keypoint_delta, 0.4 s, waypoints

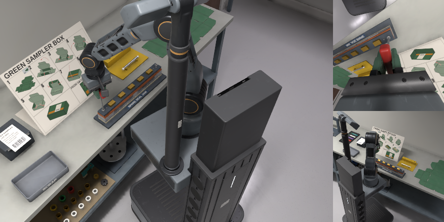R -241 989 897, 1 100 0, -81 1 -59, 17. Base. Camera 1168, 2 77 63, 100 -2 0

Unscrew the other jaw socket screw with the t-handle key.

R501501500490499473510499529 B500500500
